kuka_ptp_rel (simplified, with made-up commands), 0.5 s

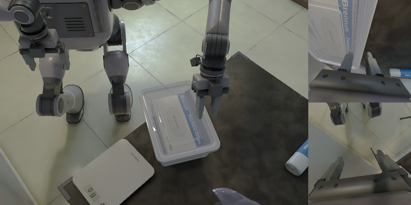R joints 120 10 -90 96 -60 92 -93, 341 2 164, 0 0 -100, 0 100 0, 94. L joints -25 112 24 94 105 -61 25, 490 474 99, 43 -3 -90, -16 98 -11, 36. Torso joints 113. Camera 942 291 829, -56 3 -83, 4 100 1

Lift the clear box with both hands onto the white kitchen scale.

R: PTP_REL {A1 -2.20, A2 -0.42, A3 -0.26, A4 -3.71, A5 0.02, A6 -2.39, A7 1.55}
R: GRIP(54.0)
L: PTP_REL {A1 -0.39, A2 4.56, A3 1.63, A4 -0.69, A5 2.50, A6 -2.37, A7 2.25}
L: GRIP(0.2)
